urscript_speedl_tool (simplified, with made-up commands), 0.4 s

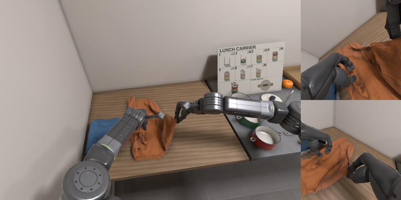R 101 642 525, -33 94 -11, -35 -1 94, 0, tips 14 39 125, 22 47 125, 7 48 126, -10 43 56, -22 42 51. L -56 681 528, 9 100 4, 5 4 -100, 18, tips 15 -30 125, 23 -63 126, 6 -63 125, -10 -40 66, -21 -39 60. Base. Camera 764, -3 69 72, 100 4 0

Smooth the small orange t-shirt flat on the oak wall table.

right: speedl(in_tool([-0.029, -0.013, -0.018, 0.03, 0.24, -0.05]), a=5)
right: rq_move(255)
right: set_thumb([0.000, 0.000, 0.000])
right: set_index([0.000, 0.000, 0.000])
right: set_middle([0.000, 0.000, 0.000])
right: set_ring([0.000, 0.000, 0.000])
right: set_little([0.000, 0.000, 0.000])
left: speedl(in_tool([0.009, 0.028, 0.022, 0.02, -0.07, -0.17]), a=5)
left: rq_move(208)
left: set_thumb([0.000, 0.000, 0.000])
left: set_index([0.000, 0.000, 0.000])
left: set_middle([0.000, 0.000, 0.000])
left: set_ring([0.000, 0.000, 0.000])
left: set_little([0.000, 0.000, 0.000])
set_base([0.000, 0.000, 0.000])
